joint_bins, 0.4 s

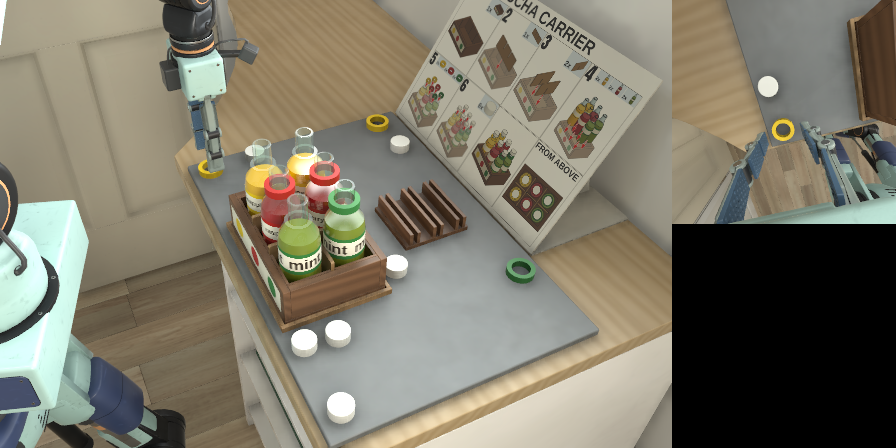R joints -63 28 -6 114 4 38 36, 260 375 61, 0 0 -100, 32 -95 0, 58. Torso joints 399. Base. Camera 355 -557 738, 9 73 -68, 99 -12 0

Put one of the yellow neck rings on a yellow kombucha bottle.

130 138 129 128 129 118 126 107 128 128 128 128
